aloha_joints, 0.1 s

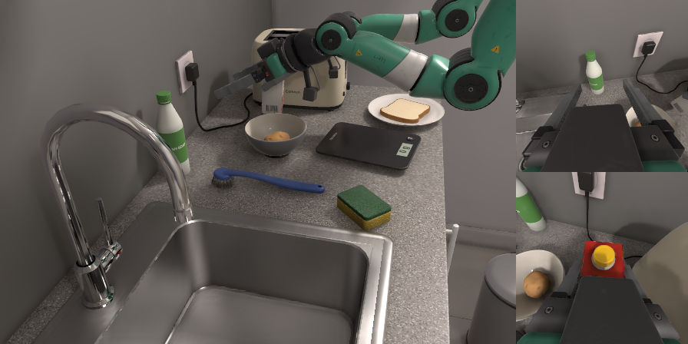R joints -9 15 78 2 -37 -3, 540 -108 121, 81 15 -57, 19 -98 0, 54. L joints -4 11 102 0 -51 0, 535 159 222, 88 -7 -47, -8 -100 0, 80. Torso joints 559. Base. Camera 193 984 577, 28 -79 -54, -95 -30 -6
[-0.077, 0.199, 1.775, -0.001, -0.889, 0.001, 1.00, -0.157, 0.262, 1.359, 0.039, -0.651, -0.052, 0.68, 0.559, 0.000, 0.000, 0.000]

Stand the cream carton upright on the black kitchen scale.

[-0.077, 0.198, 1.776, -0.003, -0.888, 0.002, 1.00, -0.187, 0.067, 1.652, 0.062, -0.750, -0.079, 0.66, 0.559, 0.000, 0.000, 0.000]
